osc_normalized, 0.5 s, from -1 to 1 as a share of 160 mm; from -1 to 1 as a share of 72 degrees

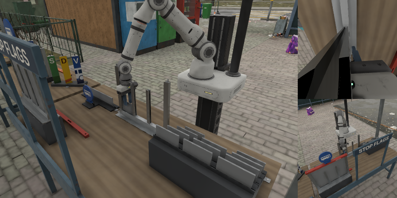R 461 -256 852, -1 0 -100, 100 -1 -1, 28. Base. Camera 1111 520 1415, -64 -60 -48, -67 74 -3

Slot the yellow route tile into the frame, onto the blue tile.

[-0.001, 0.001, 0.296, 0.000, 0.000, 0.000, 0.49, 0.000, 0.000, 0.000]
